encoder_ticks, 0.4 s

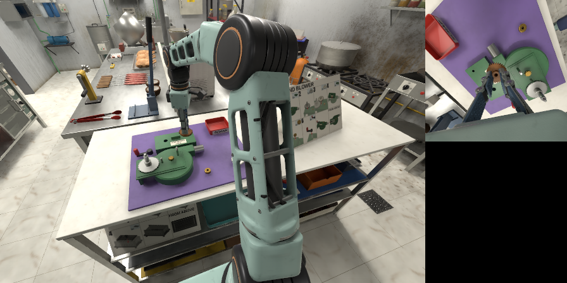R joints 12 29 23 82 -12 69 -59, 580 38 161, 5 0 -100, -95 32 -4, 19. Torso joints 305. Base. Camera 0 108 589, 71 -24 -66, -31 -95 0
2185,2381,2313,2975,1909,2834,1379,19,305,0,0,2048

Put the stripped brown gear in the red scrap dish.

2223,2466,2266,2872,1902,2826,1390,0,305,0,0,2048
